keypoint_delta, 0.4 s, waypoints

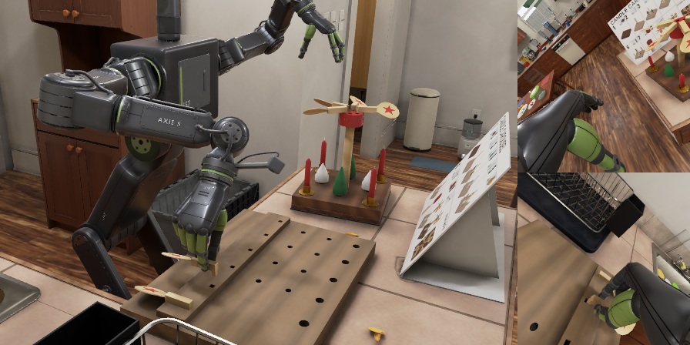R -76 476 770, 0 100 0, -44 0 -90, 1, tips 15 34 124, 16 56 126, 6 45 63, -10 42 56, -22 41 51. L 194 242 1584, 0 100 0, -91 0 41, 96, tips 15 12 123, 21 -106 124, 4 -106 125, -13 -107 122, -28 -104 102. Base. Camera 563, 1 37 93, 100 -3 0

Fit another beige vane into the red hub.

R544443558494501498505501504t501513495i502487495m500500500r500499501l500500500 L500500500 B500500500
